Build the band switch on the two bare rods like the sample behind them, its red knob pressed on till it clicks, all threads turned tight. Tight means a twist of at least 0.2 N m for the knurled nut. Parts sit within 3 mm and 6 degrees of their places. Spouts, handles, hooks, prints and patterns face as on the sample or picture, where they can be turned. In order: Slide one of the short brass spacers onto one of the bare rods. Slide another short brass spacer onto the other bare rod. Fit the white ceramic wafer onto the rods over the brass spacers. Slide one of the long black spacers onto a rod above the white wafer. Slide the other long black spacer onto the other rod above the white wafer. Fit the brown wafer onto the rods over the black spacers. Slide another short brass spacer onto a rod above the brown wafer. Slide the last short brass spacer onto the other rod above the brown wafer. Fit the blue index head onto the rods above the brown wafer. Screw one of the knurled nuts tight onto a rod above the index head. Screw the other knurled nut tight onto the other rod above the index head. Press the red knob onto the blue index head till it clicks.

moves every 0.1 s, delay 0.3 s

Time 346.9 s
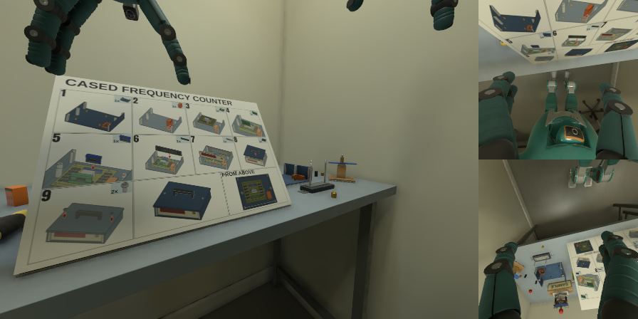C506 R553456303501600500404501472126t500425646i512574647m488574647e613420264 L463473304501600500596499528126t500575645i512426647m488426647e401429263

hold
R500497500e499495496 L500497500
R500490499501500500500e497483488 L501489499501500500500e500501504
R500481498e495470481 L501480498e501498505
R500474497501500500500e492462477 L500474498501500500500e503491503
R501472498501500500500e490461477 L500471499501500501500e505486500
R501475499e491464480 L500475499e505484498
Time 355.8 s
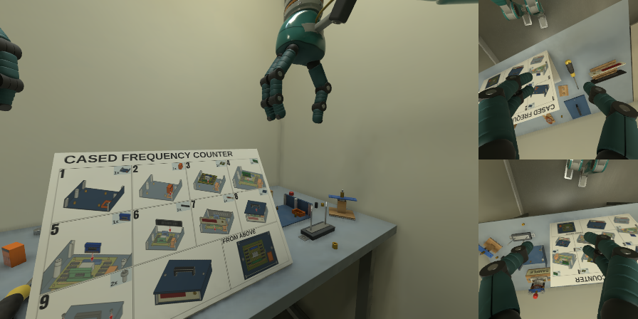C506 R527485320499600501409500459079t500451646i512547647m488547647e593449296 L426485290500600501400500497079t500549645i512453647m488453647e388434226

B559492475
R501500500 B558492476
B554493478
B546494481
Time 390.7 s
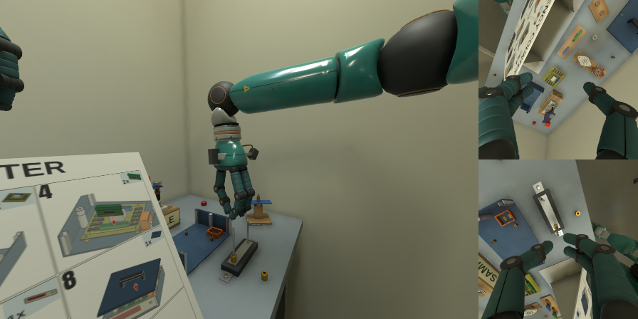C506 R498533332506600493562491422018t500482645i512517647m488517646e563469305 L426485290500600501400500497079t500549645i512453647m488453647e388433225

R538519484502534502500
R525538489502534501500
R509548495503531500500
R501550499502524500500
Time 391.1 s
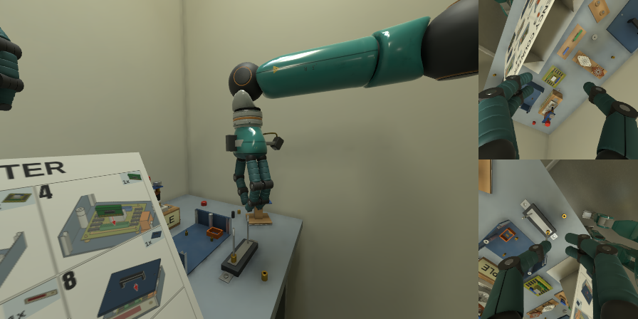C506 R511531326502600496531495405021t500481645i512518647m488519646e581467302 L426485290500600501400500497079t500549645i512453647m488453647e388433225

R499545500502518500500
R500534500501511500500
R500521500
R500510500
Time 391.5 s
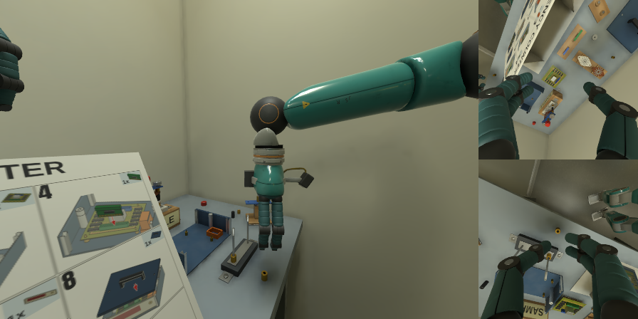C506 R515551324500600499489499401021t500481645i512518647m488519646e584476302 L426485290500600501400500497079t500549645i512453647m488453647e389433225

hold
R500500500
hold
hold
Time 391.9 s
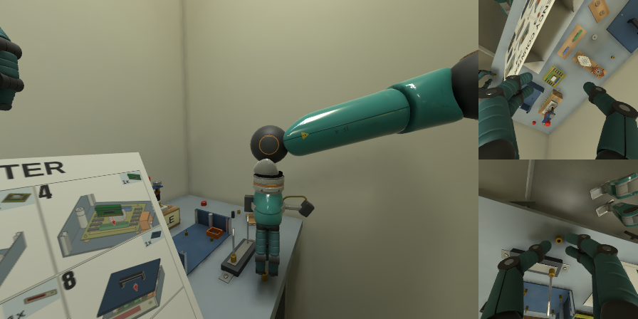C506 R515559324500600500483500401021t500481645i512518647m488519646e583479302 L426485290500600501400500497079t500549645i512453647m488453647e388433225

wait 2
R500501501
R499503502
R499505502500501500500
R499505501
R499505501
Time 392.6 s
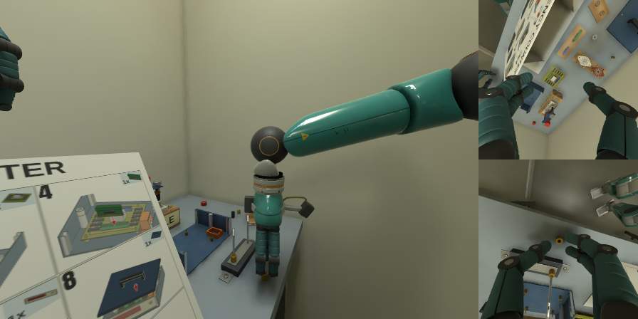C506 R515559324500600500483500401021t500481645i512518647m488519646e583480302 L426485290500600501400500497079t500549645i512453647m488453647e388433225

R500506500
R500506500
R500506500
R500505500
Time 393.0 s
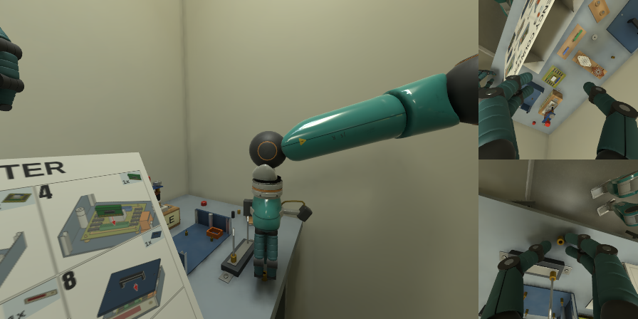C506 R515562325500600500483500402021t500481645i512518647m488519646e582481302 L426485290500600501400500497079t500549645i512453647m488453647e388433225

R500505500
R500505500
R500506500
R500506500
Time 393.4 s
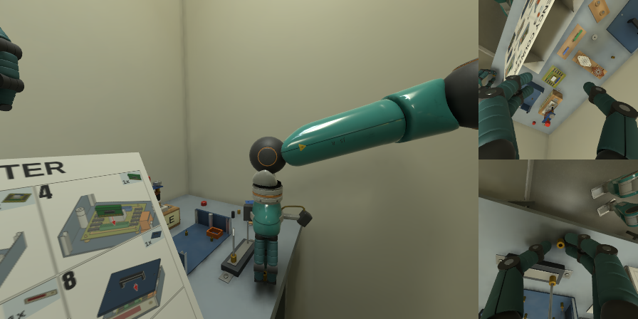C506 R515564325500600500483500402021t500481645i512518647m488519646e582482302 L426485290500600501400500497079t500549645i512453647m488453647e388433225

R500500500
hold
Rt500500501
hold
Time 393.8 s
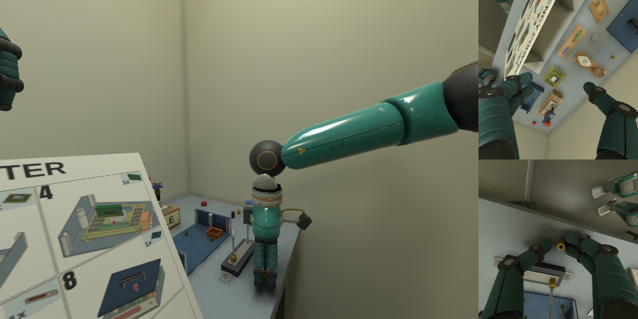C506 R515565325500600500482500402021t500481645i512518646m488519646e582483302 L426485290500600501400500497079t500549645i512453647m488453647e388433225

Rt500499501
hold
Rt500505500i500495500m500496500
hold
Rt500506500i500495500
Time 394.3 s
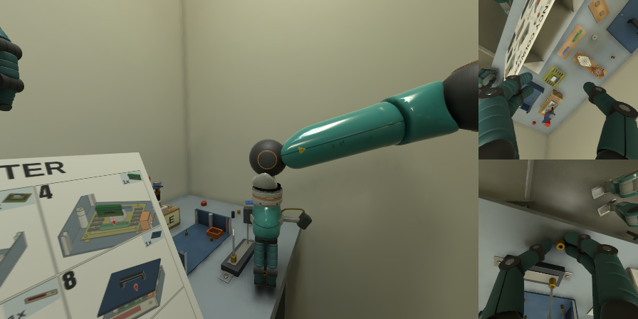C506 R515565325500600500483500402021t500481646i512519647m488519646e582483302 L426485290500600501400500497079t500549645i512453647m488453647e388433225

Rt500506500i500495500m500496500
Rt500505500i500495500m500496500
Rt500505500i500495500
Rt500505500i500495500m500496500
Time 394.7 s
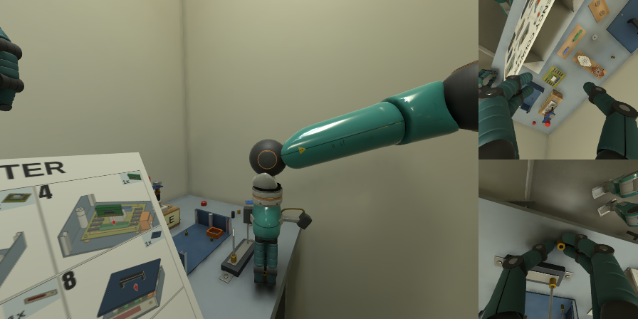C506 R515565325500600500483500402010t500487646i512513647m488515646e582483302 L426485290500600501400500497079t500549645i512453647m488453647e388433225

Rt500501500i500495500m500496500
Rt500502499i500499499m500499500
Rt500505497i500497498m500497498
Rt500508497i500497498m500496498
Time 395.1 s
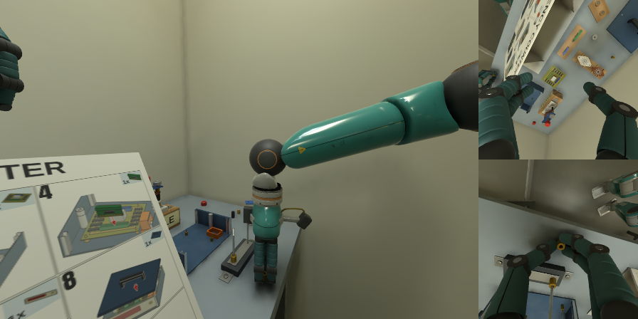C506 R515565325500600500483500402003t500490646i512509647m488512647e582483302 L426485290500600501400500497079t500549645i512453647m488453647e388433225

Rt500507497
Rm500495498
Rt500504498
Rt500503499i500499500m500495498
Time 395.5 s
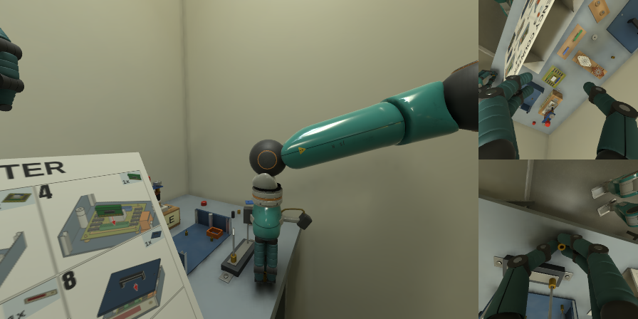C506 R515565325500600500483500402000t500493645i512507646m488512646e582483302 L426485290500600501400500497079t500549645i512453647m488453647e388433225

R500498500i500500501
R500492500
R500484500501499500500
R500473500501498500500
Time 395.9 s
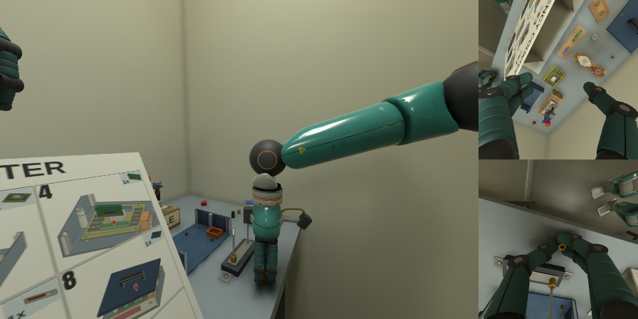C506 R515565325500600500483500402000t500492645i512507646m488512646e582483302 L426485290500600501400500497079t500549645i512453647m488453647e388433225

R500464500500496500500
R500460500499492500500
R499461501499488500500
R496461507500485500500
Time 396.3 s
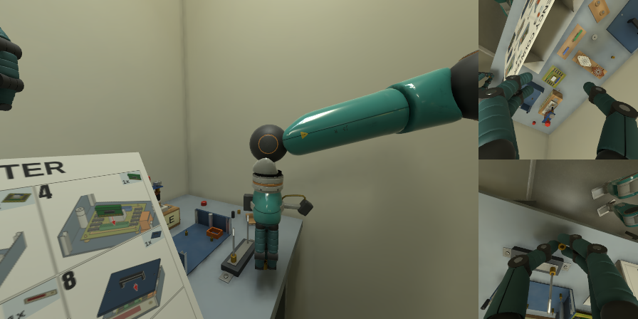C506 R515554325500600501486501401000t500492645i512507647m488512646e584477302 L426485290500600501400500497079t500549645i512453647m488453647e388433225

R491465516500482499500
R485477529500480499500
R480489538500481500500
R480499539501484500500
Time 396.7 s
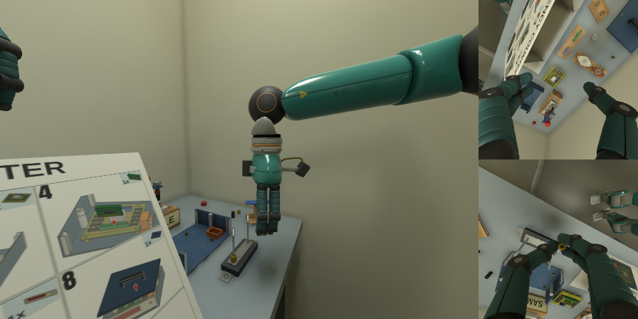C506 R513537328500600500508500400000t500492645i512507647m488512646e582469302 L426485290500600501400500497079t500549645i512453647m488453647e388433225

R483506532501487500500i500499498
R490511519501492500500t500504498i500498498m500494498
R497513508501497500500t500505498
R500509502t500504498i500499500m500495498
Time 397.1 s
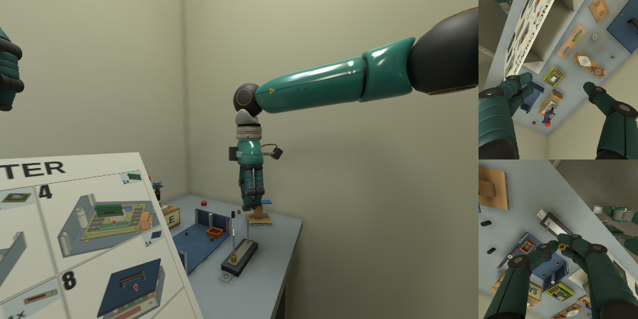C506 R505535344500600500532500405000t500492645i512507646m488512646e568471305 L426485290500600501400500497079t500549645i512453647m488453647e389433225

Rt500503499i500501501
hold
hold
Ri500499500
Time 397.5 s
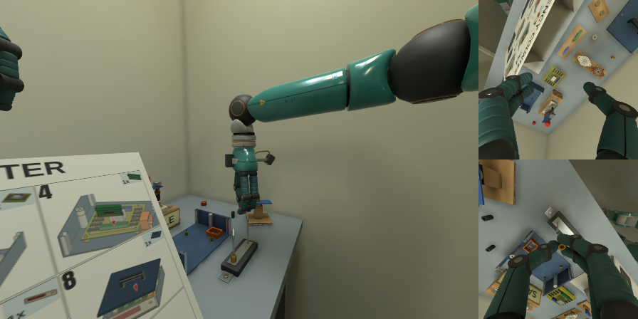C506 R504539346500600500535500406000t500492645i512507646m488512646e566473305 L426485290500600501400500497079t500549645i512453647m488453647e388433225

hold
hold
hold
R502501502499500500500
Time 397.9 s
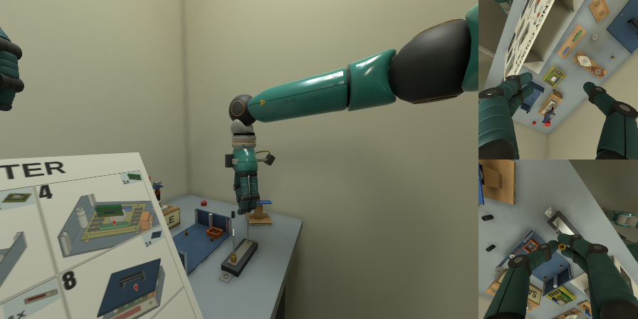C506 R504539346500600501535501406000t500492645i512507646m488512646e566473305 L426485290500600501400500497079t500549645i512453647m488453647e388433225

R503502503498500500500
R503502504498500499500
R503502504498500499500
R503502504
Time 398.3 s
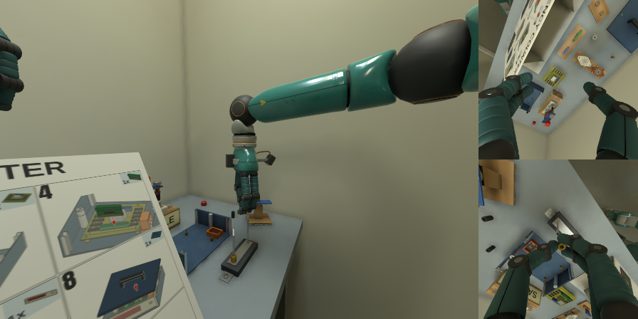C506 R505539347500600499535499406000t500492645i512507646m488512646e566474305 L426485290500600501400500497079t500549645i512453647m488453647e388433225

R504503503499500499500
R503503503499500499500
R502504502
R501505501499500500500
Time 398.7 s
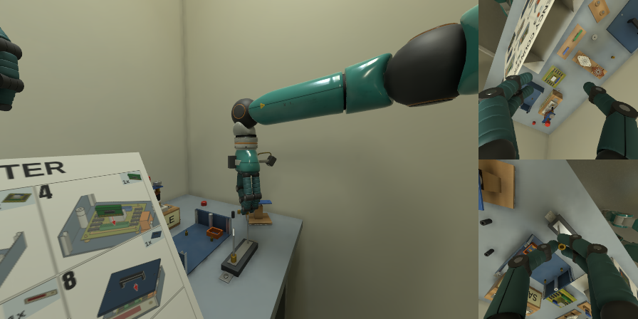C506 R506540348502600497535497406000t500492645i512507646m488512646e564474305 L426485290500600501400500497079t500549645i512453647m488453647e388433225

R500506500
R500506500
R500505500
hold
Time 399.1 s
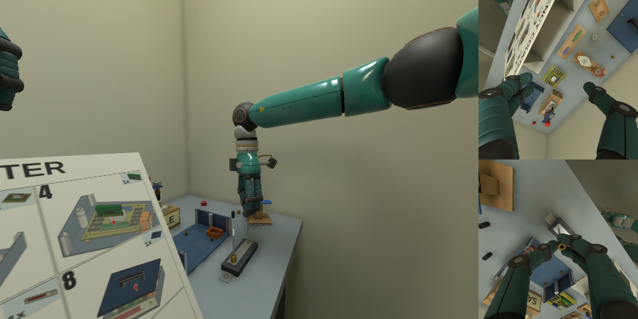C506 R507542349502600495535495406000t500492645i512507646m488512646e564476305 L426485290500600501400500497079t500549645i512453647m488453647e388433225

hold
R500501500
R500506500
R500513500
R500518500
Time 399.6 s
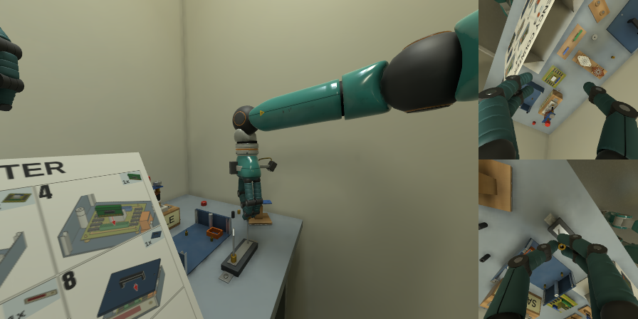C506 R507544349502600496535495406000t500492645i512507646m488512646e563476305 L426485290500600501400500497079t500549645i512453647m488453647e388433225

R500520500
R500521500
R500521500
R500519500
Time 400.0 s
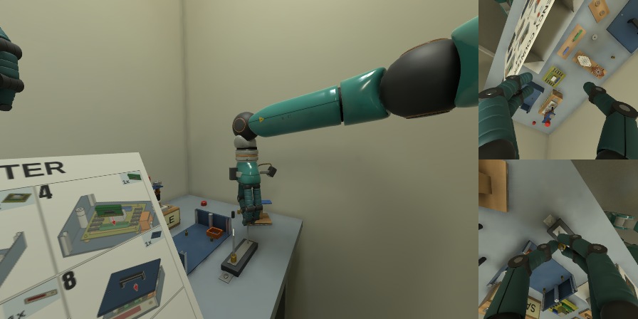C506 R507550349502600495535495406000t500492645i512507646m488511646e563480305 L426485290500600501400500497079t500549645i512453647m488453647e388433225

R500516500
R501512500
R500507500
hold
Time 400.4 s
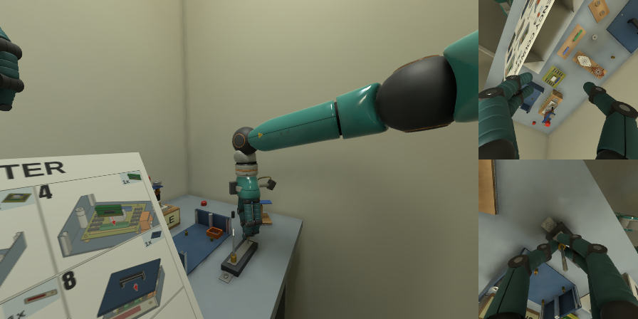C506 R507558349502600495535495406000t500492645i512507646m488511646e561485304 L426485290500600501400500497079t500549645i512453647m488453647e388433225

hold
Rm500494498
Rt500504498i500499499
Rm500495498
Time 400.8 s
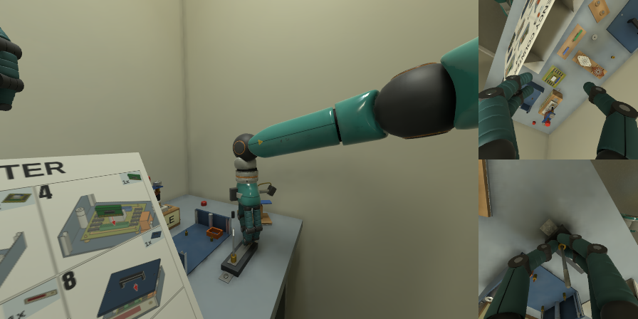C506 R507561349502600496535495406000t500492645i512507646m488512646e561485304 L426485290500600501400500497079t500549645i512453647m488453647e388433225

Rt500501500i500499500m500498500
R500500499t500499500i500501500m500501500
Rt500497500i500503500m500502500
R500498500t500496500i500504500m500503499
R500491500t500495500i500506500m500505499
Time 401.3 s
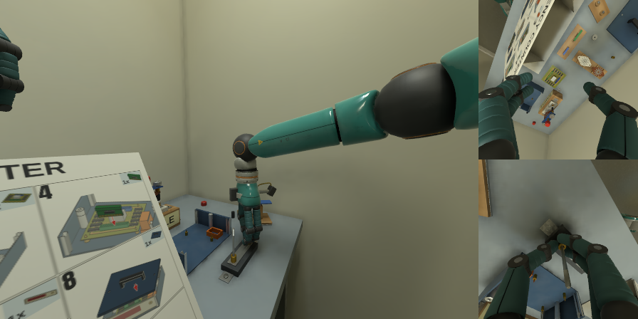C506 R507561349502600496535495406000t500492645i512507646m488512647e561485304 L426485290500600501400500497079t500549645i512453647m488453647e388433225

R500483500t500493500i500509501m500507500
R500472500i500506501m500504501
R500464500m500500501
R500460500i500501500m500497500
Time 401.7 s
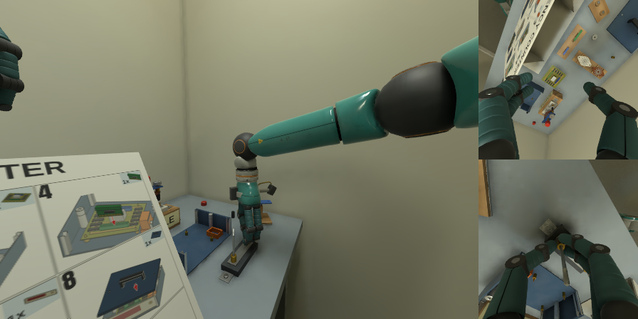C506 R507558348502600496535495406008t500488645i512511646m488516646e562483305 L426485290500600501400500497079t500549645i512453647m488453647e388433225

R500463500m500497500
R500471500
R500480500
R500490500
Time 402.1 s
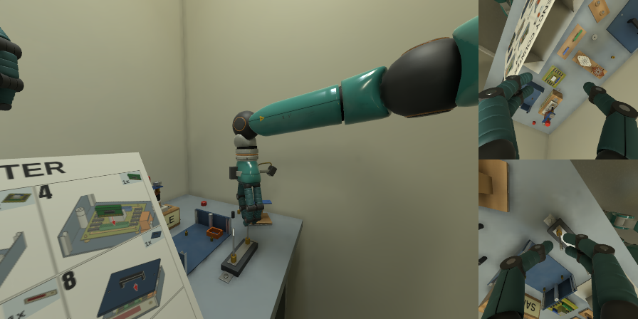C506 R507543349502600496535496406016t500483645i512516647m488517647e564475305 L426485290500600501400500497079t500549645i512453647m488453647e388433225

hold
hold
hold
R501493498500499500500 L496507501500504500500t500495500i500504500m500504500
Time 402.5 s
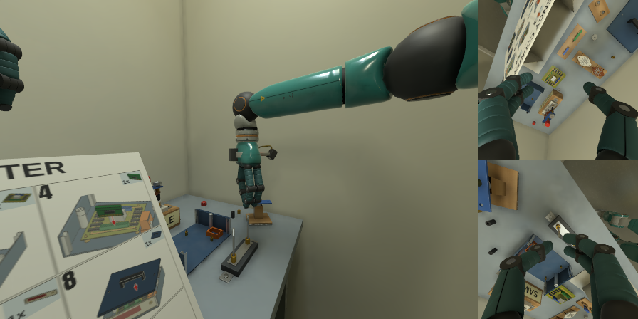C506 R507535348502600496535495406016t500483645i512516647m488516647e564472305 L426485290500600501400500497079t500549645i512453647m488453647e388433225

R504485495500498500500 L491515501500508500500
R509476488500496500500 L485526502500516500500i500504500m500504500
R514470479501493500500 L481534503500525500500t500497500i500505500m500505500
R517464474501490501500e532476494 L477540503500534500500t500499500i500501500m500501500
R519462472501488501500 L476542504500539500500t500487499i500509499m500509499
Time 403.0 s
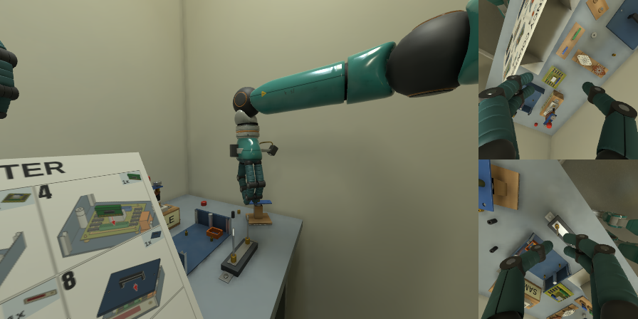C506 R508531347502600496537495407016t500483645i512516647m488516647e568469305 L424489290500600501400500506073t500545645i512455647m488455647e386437224

R520461471500486500500 L476542504500542500500t500498500i500502500m500502500
R520461471500485500500 L477540503500543500500t500487499i500511499m500511499
R520461471501486501500 L478538503500543500500t500504500i500498500m500498500e494517500
R520462472500487501500 L479537503500543500500e495516501
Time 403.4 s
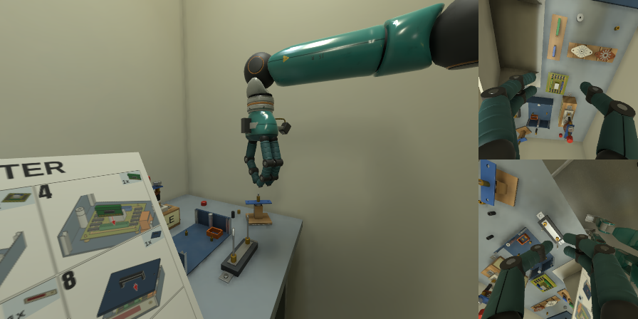C506 R516515336501600498551498414016t500483645i512516647m488516647e582459301 L414507292500600500417500555061t500539645i512461647m488461647e381446224

R519464474500489501500 L479538504500544500500e495518501
R516470477500491500500 L478540504500543500500e496520503
R511475483500494500500 L477541504500542500500
R507484489499496500500 L476544503500541500500
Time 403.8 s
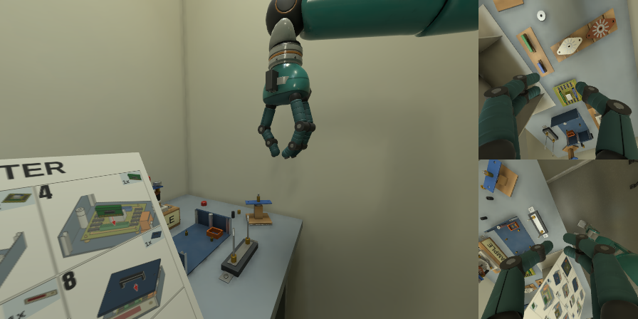C506 R524498323500600500568500426016t500483645i512516647m488516647e593451295 L404524294501600500467500594061t500539645i512461647m488461647e378455224

R504494494 L481545503500536500500
R501498499 L487540503500528500500
L493530501501516501500
L498520500501507501500
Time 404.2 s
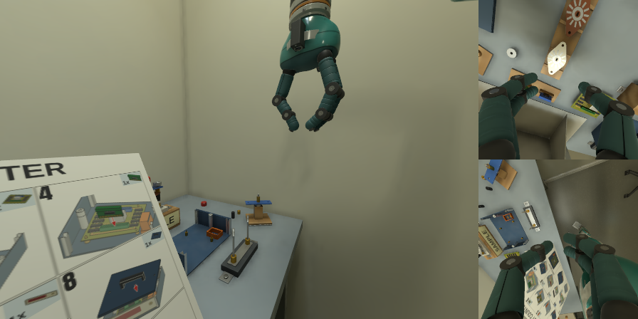C506 R529489316500600500574500432016t500483645i512516647m488516647e597448292 L394543295500600499527500596064t500541645i512460646m488460646e377465226

L500510500
hold
hold
hold
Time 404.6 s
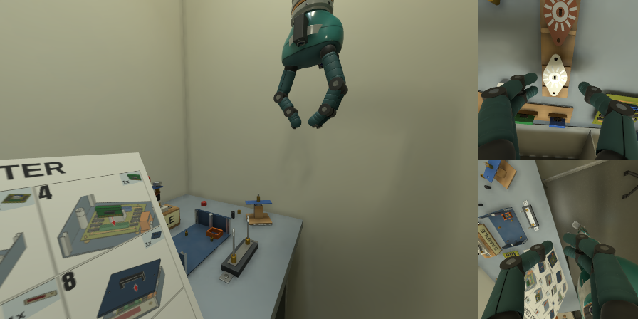C506 R529489316500600500574500432016t500483645i512516647m488516647e597448292 L392555296500600500548500588064t500541645i512460646m488460646e378470227

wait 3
L499503497
L499507494500501499500
L499510495
L500511498500500500500
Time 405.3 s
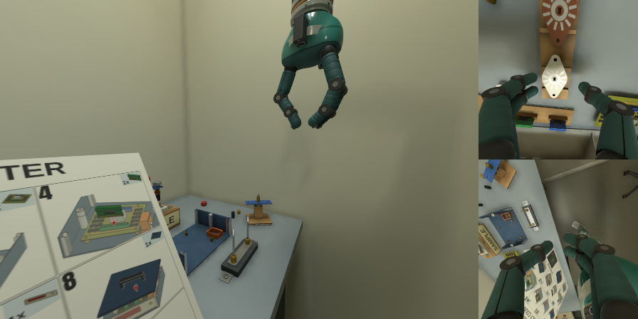C506 R529489316500600500573500432016t500483645i512516647m488516647e597448292 L391555296500600500547500588064t500541645i512460646m488460646e377470227

L500512500
L500510500
L500506500
hold
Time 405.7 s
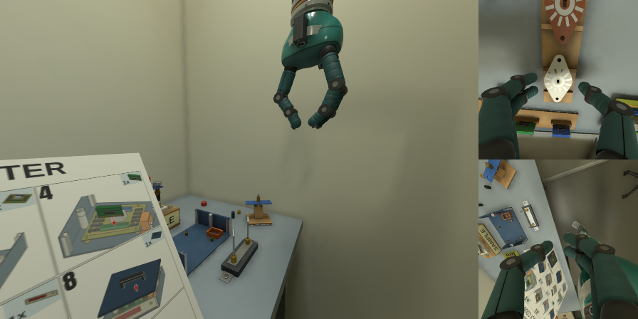C506 R529489316500600500573500432016t500483645i512516647m488516647e597448292 L391560294500600500548500588064t500541645i512460646m488460646e377472227

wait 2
Lt500495500i500505500m500505500
hold
Li500505500m500505500
Lt500495500i500505500m500505500
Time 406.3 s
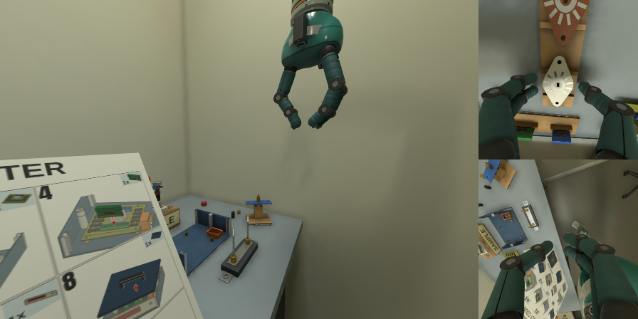C506 R529489316500600500573500432016t500483645i512516647m488516647e597448292 L391562294500600500548500588063t500540645i512461647m488460647e377473227

Lt500495500i500505500m500505500
Li500505500m500505500
Lt500496500i500505500m500505500
Lt500496500i500505500m500505500
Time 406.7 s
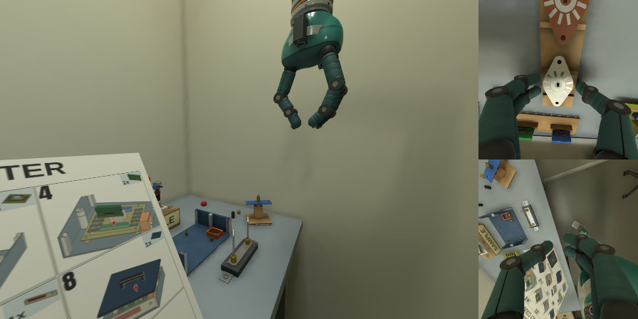C506 R529489316500600500573500432016t500483645i512516647m488516647e597448292 L391562294500600500548500588050t500534645i512467647m488467647e377473227

Lt500496500i500505500m500505500
Lt500501500i500500499m500505500
Lt500498500i500502500m500502500
Lt500493499i500505499m500504499
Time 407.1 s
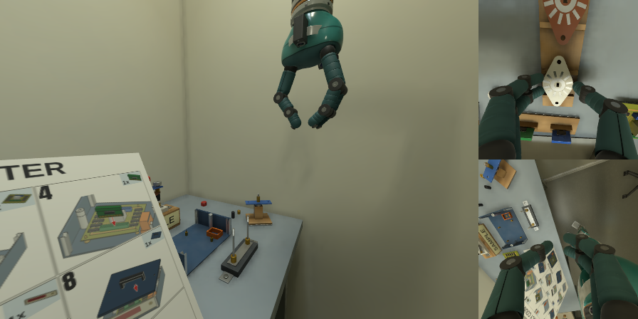C506 R529489316500600500573500432016t500483645i512516647m488516647e597448292 L391562294500600500548500588043t500531645i512471647m488472647e377473227

Lt500488497i500508498m500506498
Lt500488497i500508498m500507498
Lt500488497i500509498m500508498
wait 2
L500492501
L502482501500501500500
L509470505500505500500
L516462508500510500500e504481504
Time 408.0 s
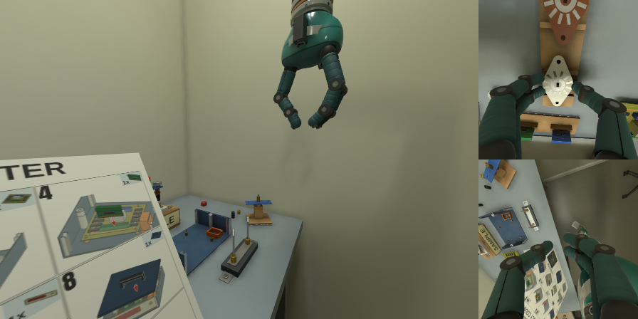C506 R529489316500600500573500432016t500483645i512516647m488516647e597448292 L391561294500600500548500588041t500530645i512471646m488473647e377472227

L526459513500516500500e507480510
L533460516500521500500e510484515
L537462518499526499500e513486519
L535460519500529500500
